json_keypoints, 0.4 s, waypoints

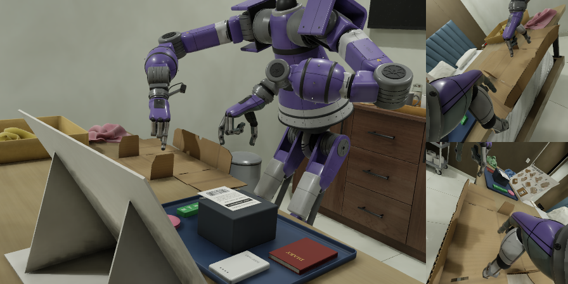R 493 -70 55, 0 0 -100, 46 89 0, 59, tips 15 -5 124, 15 95 127, 6 43 74, -10 40 66. L 387 176 104, 3 3 -100, -89 46 -1, 47, tips 14 -4 123, 15 -89 124, 6 -43 74, -10 -40 66. Base. Camera 1156 1148 417, -56 -79 -25, -82 57 4
{"right": {"points": [492.3, -70.0, 174.6, 474.4, -105.4, 54.6, 511.1, -34.9, 54.7], "thumb": [14.6, -5.5, 124.1], "index": [15.1, 94.8, 126.8], "middle": [6.3, 43.3, 74.2], "ring": [-9.9, 40.0, 66.1]}, "left": {"points": [384.1, 171.7, 224.0, 357.5, 191.0, 103.8, 417.2, 160.2, 104.4], "thumb": [14.5, -4.2, 123.5], "index": [15.2, -89.3, 124.2], "middle": [6.3, -43.4, 73.9], "ring": [-10.0, -40.3, 66.2]}, "base": [0.0, 0.0, 0.000]}

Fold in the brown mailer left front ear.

{"right": {"points": [492.3, -69.9, 174.5, 474.3, -105.5, 54.5, 511.1, -34.9, 54.4], "thumb": [14.7, -5.6, 124.0], "index": [15.0, 99.4, 125.3], "middle": [6.4, 43.3, 74.3], "ring": [-9.9, 40.3, 65.4]}, "left": {"points": [319.3, 184.8, 215.7, 304.6, 203.2, 93.4, 346.8, 151.1, 98.9], "thumb": [14.0, -4.3, 123.5], "index": [15.2, -89.2, 124.7], "middle": [6.3, -43.5, 74.0], "ring": [-10.0, -40.3, 66.3]}, "base": [-0.2, 0.0, 0.000]}
